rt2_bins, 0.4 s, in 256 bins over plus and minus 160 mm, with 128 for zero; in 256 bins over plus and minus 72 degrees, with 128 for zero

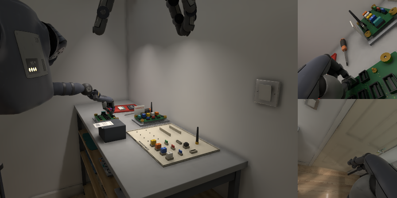R 399 -274 453, 0 0 -100, 100 0 0, 96, tips 15 -12 123, 21 106 124, 4 106 125, -13 107 122, -28 104 102. L 220 699 49, 13 23 -96, -87 -44 -22, 0, tips 15 -48 119, 16 -61 126, 6 -45 62, -11 -43 56, -22 -42 51. Base. Camera 390 -574 414, 6 97 -21, 100 -6 0

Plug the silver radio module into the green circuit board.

0 128 128 128 128 128 128 0 128 128 128 128 128 128 128 128 128 128 128 128 128 128 128 126 128 126 130 123 128 254 127 129 130 128 128 129 128 128 128 128 128 128 128 128 128 128 128 128
